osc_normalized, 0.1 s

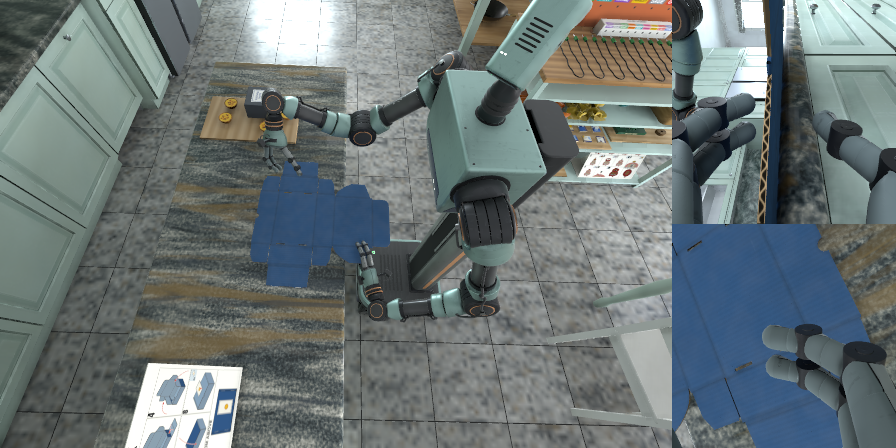R 610 -122 1023, 1 50 -87, 90 -39 -21, 73, tips 0 -96 132, 12 -5 136, -12 -5 136. L 297 115 874, 28 -96 1, 6 0 -100, 40, tips 0 29 145, 12 -28 147, -12 -28 147. Base. Camera 411 538 1910, -2 -45 -89, -100 -2 3

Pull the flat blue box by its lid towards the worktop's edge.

[0.000, 0.000, 0.000, 0.000, 0.000, 0.000, -0.16, 0.000, 0.000, 0.000, 0.000, 0.000, 0.000, 0.000, 0.000, 0.000, 0.003, -0.008, -0.004, 0.000, 0.000, 0.000, 0.35, 0.000, 0.000, 0.000, 0.000, 0.000, 0.000, 0.000, 0.000, 0.000, 0.000, 0.000, 0.000]
